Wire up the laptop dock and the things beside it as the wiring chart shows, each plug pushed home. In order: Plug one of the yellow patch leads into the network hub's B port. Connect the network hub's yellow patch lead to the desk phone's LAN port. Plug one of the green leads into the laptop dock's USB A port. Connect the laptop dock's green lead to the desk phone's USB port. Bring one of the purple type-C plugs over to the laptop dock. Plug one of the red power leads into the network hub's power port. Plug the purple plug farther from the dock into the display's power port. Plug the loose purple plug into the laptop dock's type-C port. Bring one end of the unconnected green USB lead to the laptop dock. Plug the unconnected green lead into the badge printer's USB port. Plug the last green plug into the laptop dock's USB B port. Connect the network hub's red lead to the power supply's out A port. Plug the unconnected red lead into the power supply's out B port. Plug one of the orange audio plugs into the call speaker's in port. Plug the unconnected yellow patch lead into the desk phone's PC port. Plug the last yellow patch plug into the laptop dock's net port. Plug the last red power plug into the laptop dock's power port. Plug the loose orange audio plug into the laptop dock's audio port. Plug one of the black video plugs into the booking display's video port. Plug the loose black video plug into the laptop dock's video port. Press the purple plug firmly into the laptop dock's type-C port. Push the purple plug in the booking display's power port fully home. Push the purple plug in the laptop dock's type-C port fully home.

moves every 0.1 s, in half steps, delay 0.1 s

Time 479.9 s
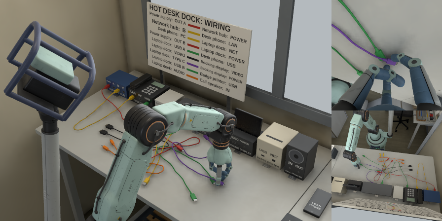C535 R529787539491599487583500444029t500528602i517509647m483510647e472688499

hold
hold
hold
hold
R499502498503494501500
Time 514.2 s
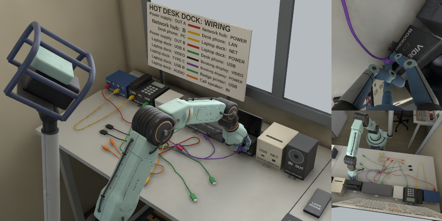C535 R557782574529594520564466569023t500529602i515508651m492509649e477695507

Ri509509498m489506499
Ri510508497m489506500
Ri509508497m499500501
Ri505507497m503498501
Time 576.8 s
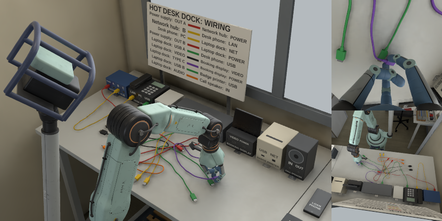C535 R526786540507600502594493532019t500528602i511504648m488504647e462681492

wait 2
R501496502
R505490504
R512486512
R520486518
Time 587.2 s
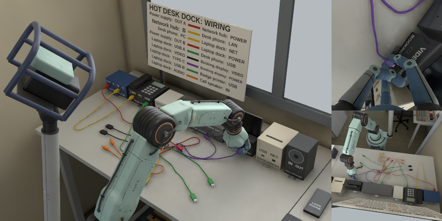C535 R554782571517595526562469572019t500529602i511506648m489502646e478694504

hold
hold
hold
hold
hold
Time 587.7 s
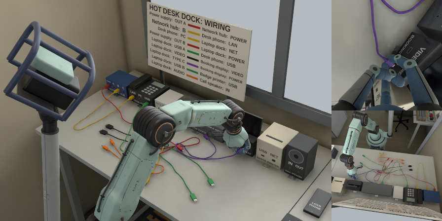C535 R554782571517595526562469572019t500528602i511506648m489502646e478694504

hold
hold
hold
hold
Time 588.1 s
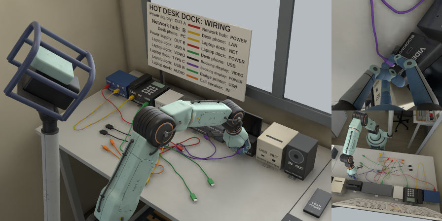C535 R554782571517595526562469572019t500529602i511506648m489502646e478694504

hold
hold
hold
hold
hold
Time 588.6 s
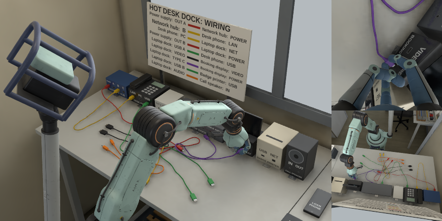C535 R554782571517595526562469572019t500528602i511506648m489502646e478694504

hold
hold
hold
hold
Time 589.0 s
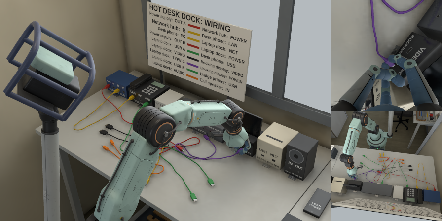C535 R554782571517595526562469572019t500528602i511506648m489502646e478694504

hold
hold
hold
hold
hold
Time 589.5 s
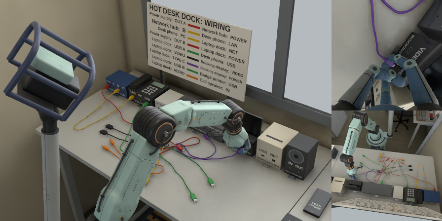C535 R554782571517595526562469572019t500529602i511506648m489502646e478694504

hold
hold
hold
hold
hold
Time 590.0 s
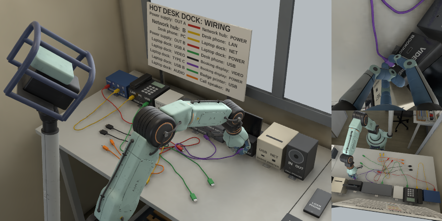C535 R554782571517595526562469572019t500529602i511506648m489502646e478694504

hold
hold
hold
hold
hold
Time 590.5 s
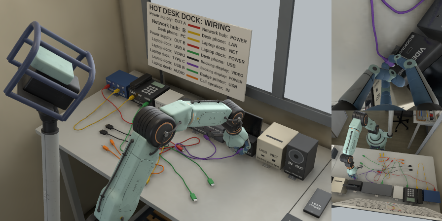C535 R554782571517595526562469572019t500529602i511506648m489502646e478694504

hold
hold
hold
hold
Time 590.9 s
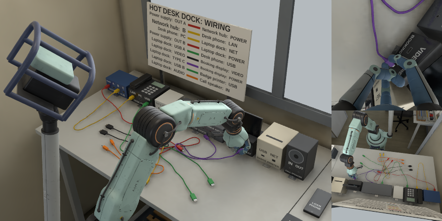C535 R554782571517595526562469572019t500528602i511506648m489502646e478694504

hold
hold
hold
hold
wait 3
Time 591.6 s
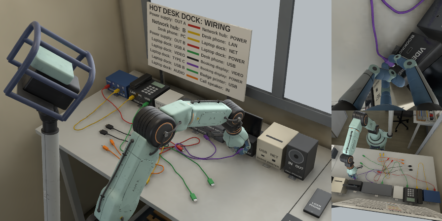C535 R554782571517595526562469572019t500528602i511506648m489502646e478694504

hold
hold
hold
hold
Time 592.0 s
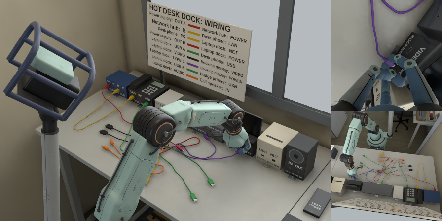C535 R554782571517595526562469572019t500528602i511506648m489502646e478694504

hold
hold
hold
hold
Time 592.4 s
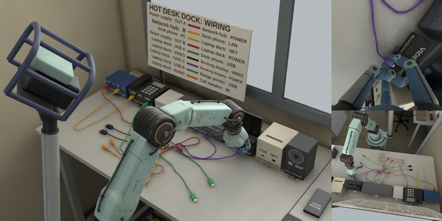C535 R554782571517595526562469572019t500529602i511506648m489502646e478694504

hold
hold
hold
hold
hold
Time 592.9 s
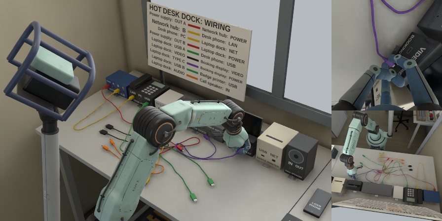C535 R554782571517595526562469572019t500529602i511506648m489502646e478694504

hold
hold
hold
hold
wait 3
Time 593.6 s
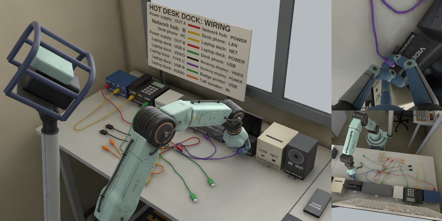C535 R554782571517595526562469572019t500528602i511506648m489502646e478694504

hold
hold
hold
hold
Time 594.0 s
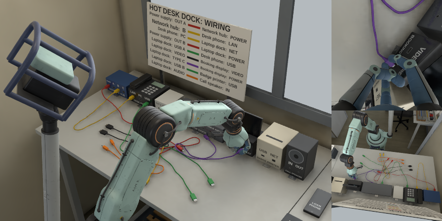C535 R554782571517595526562469572019t500529602i511506648m489502646e478694504

hold
hold
hold
hold
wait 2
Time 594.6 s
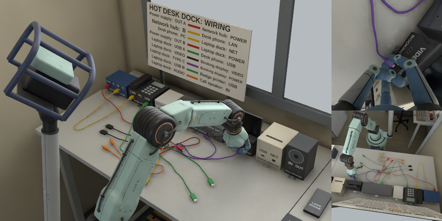C535 R554782571517595526562469572019t500528602i511506648m489502646e478694504

hold
hold
hold
hold
hold
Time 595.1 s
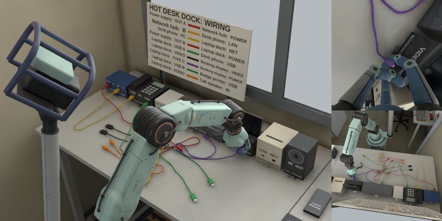C535 R554782571517595526562469572019t500529602i511506648m489502646e478694504

hold
hold
hold
hold
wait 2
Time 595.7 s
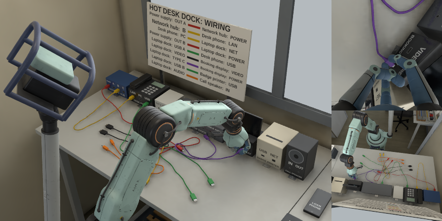C535 R554782571517595526562469572019t500528602i511506648m489502646e478694504

hold
hold
hold
hold
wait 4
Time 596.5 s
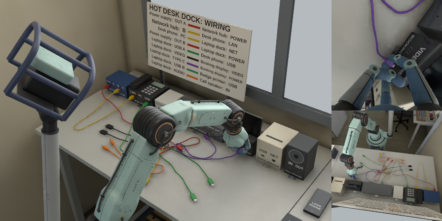C535 R554782571517595526562469572019t500529602i511506648m489502646e478694504

hold
hold
hold
hold
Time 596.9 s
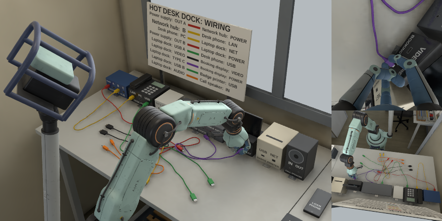C535 R554782571517595526562469572019t500528602i511506648m489502646e478694504

hold
hold
hold
hold
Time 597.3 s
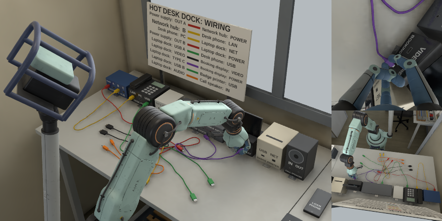C535 R554782571517595526562469572019t500529602i511506648m489502646e478694504

hold
hold
hold
hold
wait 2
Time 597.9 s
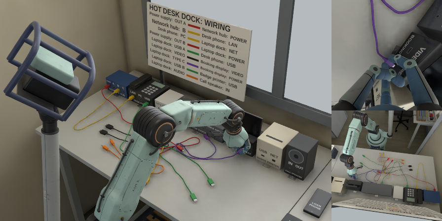C535 R554782571517595526562469572019t500528602i511506648m489502646e478694504

hold
hold
hold
hold
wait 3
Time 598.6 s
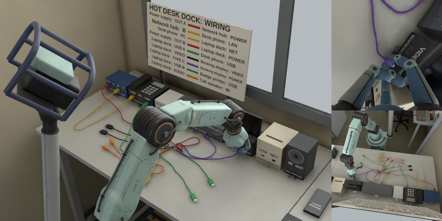C535 R554782571517595526562469572019t500528602i511506648m489502646e478694504

hold
hold
hold
hold
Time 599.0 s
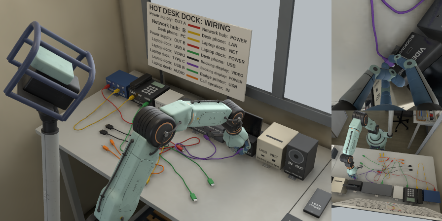C535 R554782571517595526562469572019t500528602i511506648m489502646e478694504

hold
hold
hold
hold
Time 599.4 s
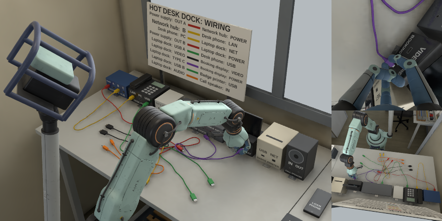C535 R554782571517595526562469572019t500529602i511506648m489502646e478694504

hold
hold
hold
hold
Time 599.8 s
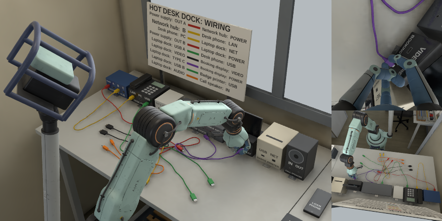C535 R554782571517595526562469572019t500528602i511506648m489502646e478694504

hold
hold
hold
hold
